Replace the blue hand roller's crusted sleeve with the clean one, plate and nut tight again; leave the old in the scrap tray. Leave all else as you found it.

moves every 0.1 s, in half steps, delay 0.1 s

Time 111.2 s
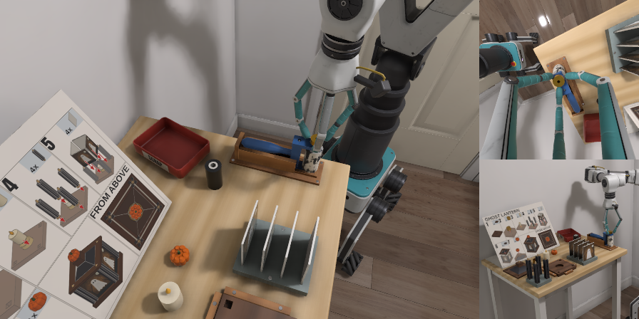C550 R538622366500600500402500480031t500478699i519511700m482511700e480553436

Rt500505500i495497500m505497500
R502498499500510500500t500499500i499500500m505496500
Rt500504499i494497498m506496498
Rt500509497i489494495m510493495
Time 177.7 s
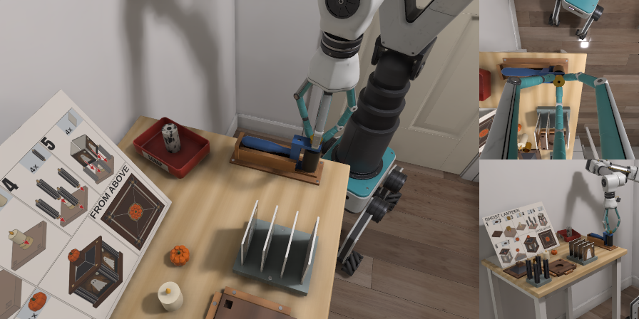C550 R538622366501600500560500420020t500484699i514508699m486508699e482537438

R503498501500642500500t500510497i487493495m512490495
R503498501500642500500i486492495m513490495e510472502
R503498501500640500500
R503498501500640500500
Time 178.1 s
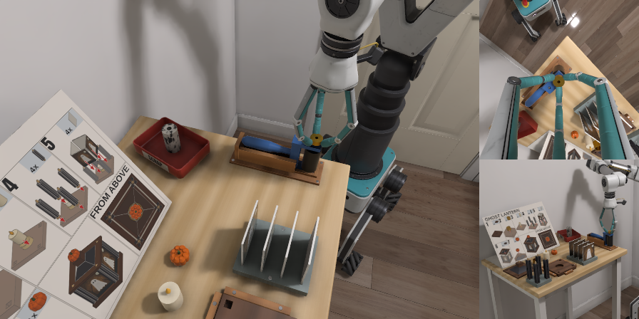C550 R538622366501600500481500402020t500483699i514508699m486508699e484533438

R503498501500640500500e512472501
R503500501500640500500
R504498500500640500500
R504498500500642500500e515470500
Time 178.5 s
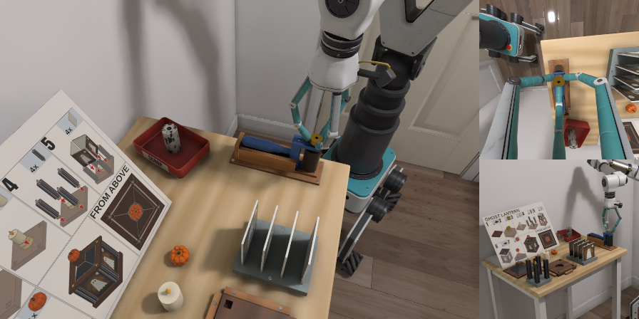C550 R538622366500600500415500448020t500483699i514508699m486508699e486528439

R503498501500634500500
R503498501500594500500
R503498501500550500500
hold
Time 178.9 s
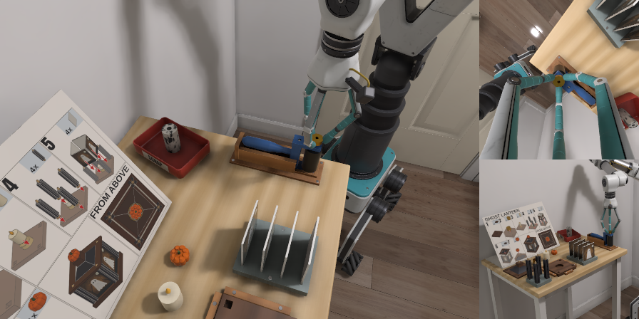C550 R538622366500600500401500515020t500483699i514508699m486508699e488523439

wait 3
Rt500505499i493496498m506495498
R504500500501502502500t500501500i500500501m500500501
Rt500499500i501501500m499500500
R502500499500494500500t500498500i501501500m499501500
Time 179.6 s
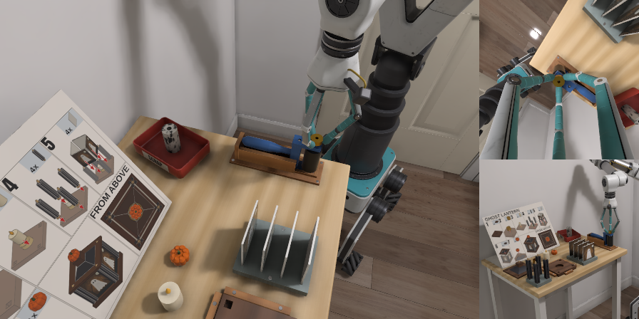C550 R538622366500600500402500519021t500483699i515508700m486508700e488522438

R502498499500454500500t500498500i501501499m498501499
R502498499500410500500t500497500i501501500e485524505
R503498501500376500500t500499500
R503498501500364500500t500499500i502501500m498501500e484530503
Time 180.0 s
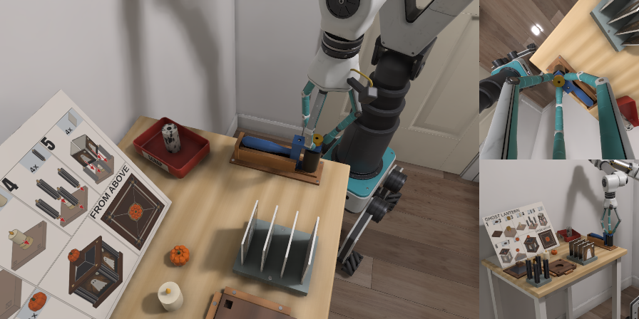C550 R538622366500600500400500497026t500480699i517510699m484510699e488524438

R503498501500360500500
R502496499500360500500t500499500
R504498498500360500500e487532500
R502498499500360500500
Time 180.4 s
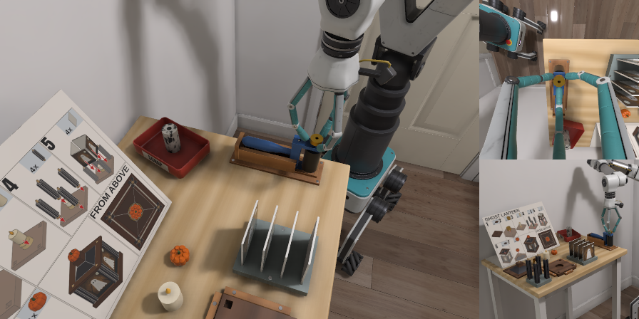C550 R538622366500600500434500425030t500479699i518511699m482511699e485530438

R503498501500360500500
R503498501500360500500e489528501
R503498501500358500500
R502498499500358500500
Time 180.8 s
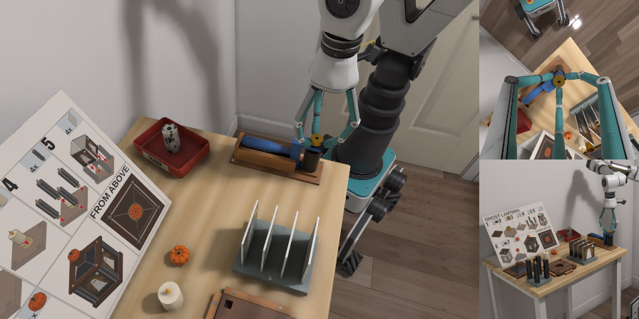C550 R538622366501600500511500401030t500479699i518511699m482511699e483535438

R504498500500360500500e491526500
R503498501500360500500
R504498500498360501500
R503498501498360501500e494522501
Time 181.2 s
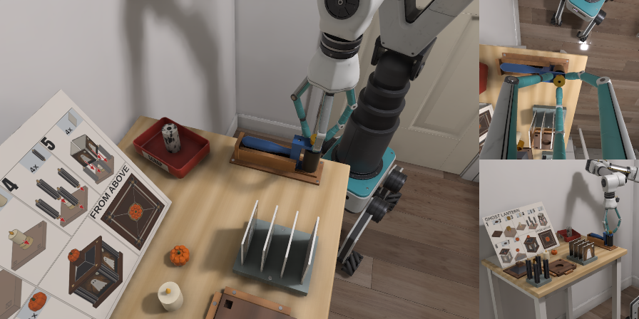C550 R538622366501600500581499441030t500479699i518511699m482511699e482539438

R502498499500360500500
R503498501501360502500
R504498500501358502500e495522498
R504498500500358500500
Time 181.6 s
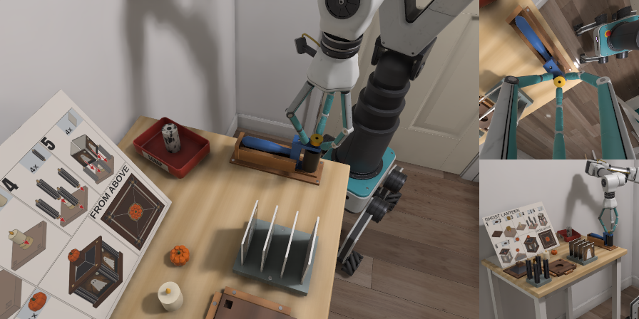C550 R538622366500600501598499520030t500479699i518511699m482511699e481543437

R503496501500360500500
R503498501500360500500e493522503
R503498501498360501500
R503498501498360501500e496516502
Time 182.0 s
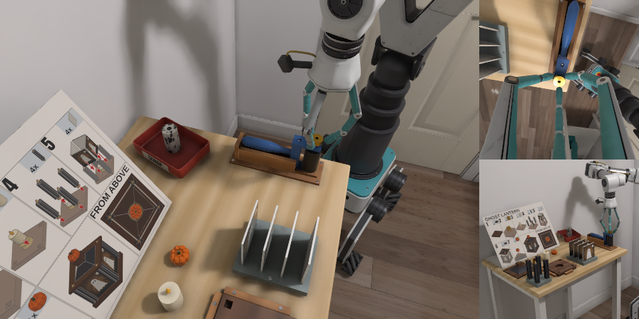C550 R538622366500600501551499586030t500479699i518511699m482511699e481546437

R504498500500360500500
R502498499500366500500t500502500i498499500m502499500
R502498499500404500500t500505500i496497500m504498500
R502496499500448500500
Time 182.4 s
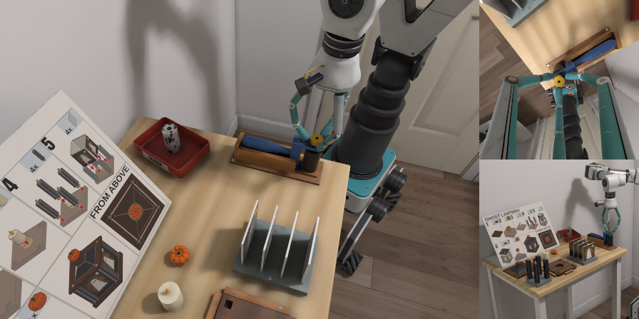C550 R538622366500600500471500596029t500479699i518511699m482511699e480549436

Rt500505500i496498500m504497500
R503498501500504500500t500499500i495498500m499500500
R503500501500546500500t500504499i495497498m505497498e500490504
R503500501500590500500t500508497i491494496m510494496
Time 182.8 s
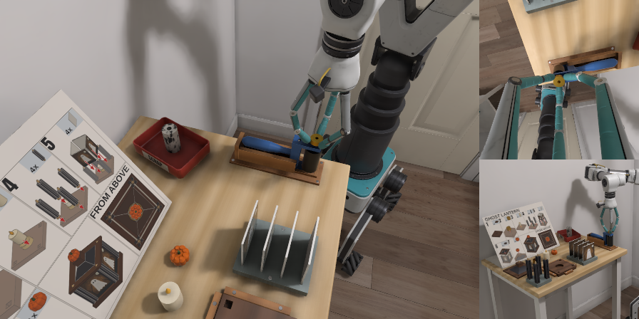C550 R538621366500600500451500587023t500483700i515509700m484509700e480551436

R504498500500624500500
R504498498500636500500m509493497e502482504
R502498499501640502500i490495497
R503498501501640502500t500508498m509492497
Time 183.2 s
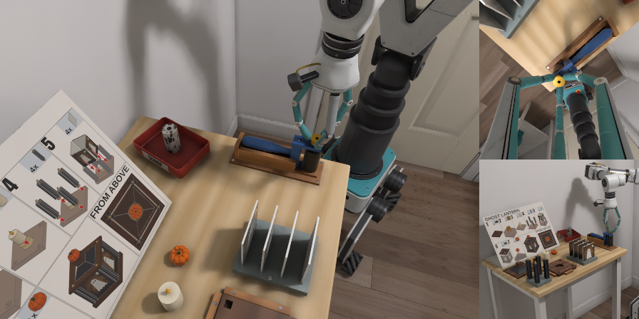C550 R538622366500600500510500599021t500484699i514508699m486510699e480548437

R503498501500642500500t500509497i488494496m510491496e501484506
R503498501500642500500t500511497i487493495m511490496
R503498501500640500500e502480505
R502498499500640500500m512490495
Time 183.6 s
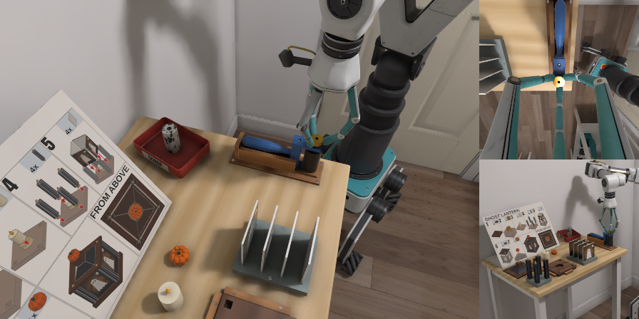C550 R538622366500600500581500559020t500484699i514508699m486509699e481544437

R502498499500640500500e502480505
R503498501500642500500
R503498501500642500500e504478505
R503498501500640500500
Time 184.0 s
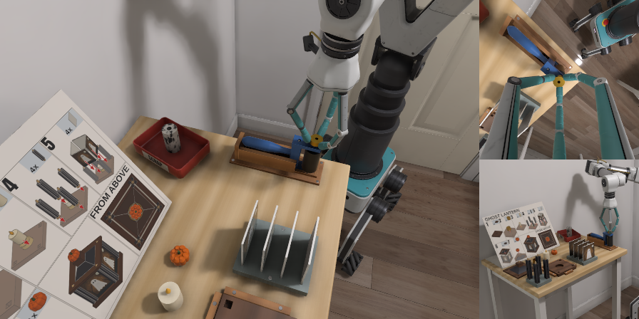C550 R538622366501600500598499480020t500484699i514508699m486509699e481541437

R503498501500640500500e508474503
R503498501500640500500m511489495
R502498499500642500500
R502498499500642500500e507478501
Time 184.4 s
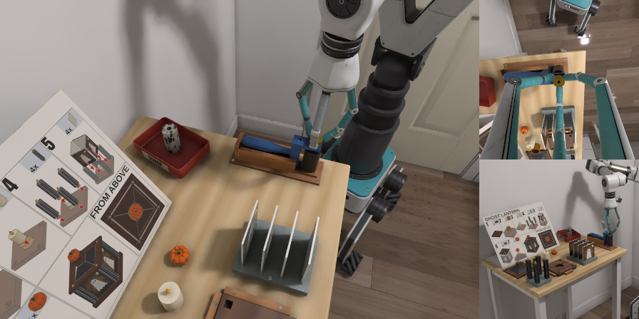C550 R538622366500600500551500414020t500484699i514508699m486509699e483536438

R503498501500640500500
R503498501500640500500e507474506
R503498501500640500500
R503498501500642500500e511470504
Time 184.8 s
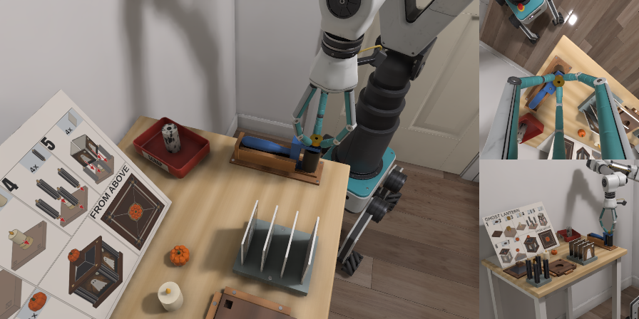C550 R538622366500600500471500404020t500484699i513508699m486509699e484532438

R503498501500642500500
R503498501500640500500
R503498501500640500500e514468502
R502498499500632500500
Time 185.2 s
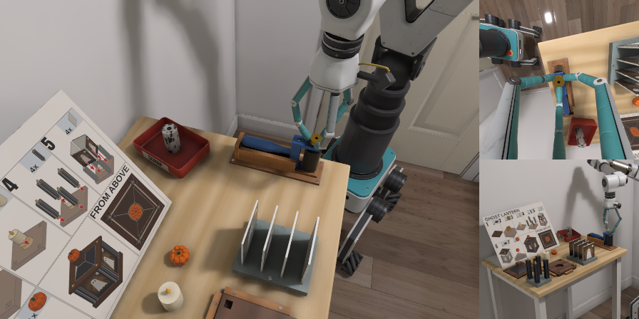C550 R538622366500600500409500458020t500484699i513508699m485509699e486527438

R503498501500594500500
R504498500500550500500
hold
hold
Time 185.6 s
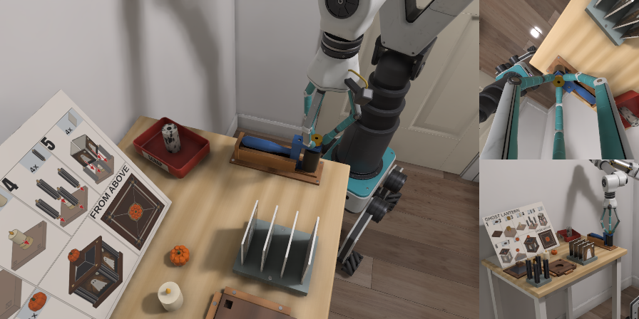C550 R538622366500600500401500517020t500484699i513508699m485509699e488523438

hold
R503498501
hold
Rt500505498i494496498m506494498
R503498501498502501500t500501500i500500501m500500501
Rt500499500i501501500m499501500
